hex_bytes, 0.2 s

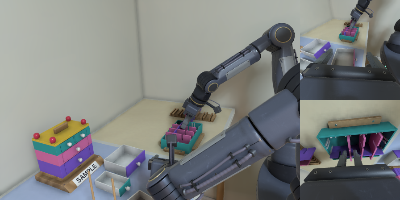R 125 463 923, -39 90 20, -46 0 -89, 21. L 53 411 581, 17 35 92, 98 8 -21, 110. Base. Camera 530, -2 34 94, 100 6 0

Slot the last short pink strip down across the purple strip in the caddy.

76076F70A75385769BCFB8018037FD800800800000800800800
